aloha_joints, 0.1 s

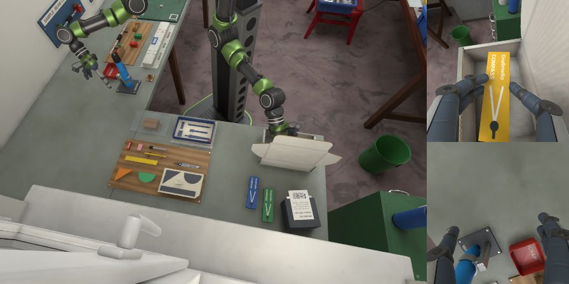R joints 14 22 63 38 -103 56, 576 -259 107, 10 7 -99, 35 -93 -3, 126, tips 0 -75 146, 12 74 147, -12 74 147. L joints 84 -17 102 19 -39 98, 90 627 107, -37 50 -78, 88 47 -11, 34, tips 0 26 145, 12 -23 146, -12 -27 147. Torso joints 768. Base. Camera 612 769 974, -27 -37 -89, -78 63 -3
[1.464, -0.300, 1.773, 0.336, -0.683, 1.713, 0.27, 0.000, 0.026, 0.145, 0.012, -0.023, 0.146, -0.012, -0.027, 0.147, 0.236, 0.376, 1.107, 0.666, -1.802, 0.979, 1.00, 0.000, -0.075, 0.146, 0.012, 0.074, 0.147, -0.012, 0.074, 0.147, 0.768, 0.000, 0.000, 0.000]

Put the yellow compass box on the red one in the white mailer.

[1.463, -0.283, 1.686, 0.368, -0.617, 1.673, 0.15, 0.000, 0.018, 0.143, 0.012, -0.016, 0.144, -0.012, -0.019, 0.145, 0.236, 0.376, 1.107, 0.666, -1.802, 0.979, 1.00, 0.000, -0.075, 0.146, 0.012, 0.074, 0.147, -0.012, 0.074, 0.147, 0.768, 0.000, 0.000, 0.000]
